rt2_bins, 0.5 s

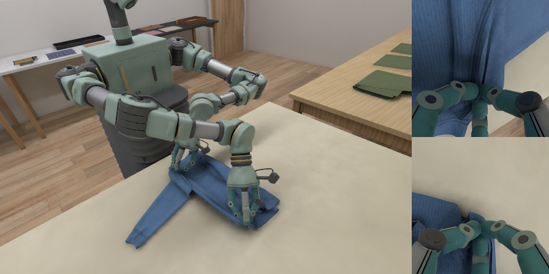R 672 -67 36, 48 -42 -78, -34 -90 28, 1, tips 0 -7 147, 6 5 148, -9 5 147. L 368 -79 36, 0 -59 -81, 50 -70 51, 3, tips 0 8 147, 9 -6 146, -9 -6 147. Base. Camera 899 -369 601, -62 51 -59, 68 73 -8

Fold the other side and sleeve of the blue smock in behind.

0 128 130 128 128 128 128 239 128 116 135 140 135 138 117 135 138 128 127 127 128 128 128 215 128 128 128 128 128 128 128 128 128 128 128 128
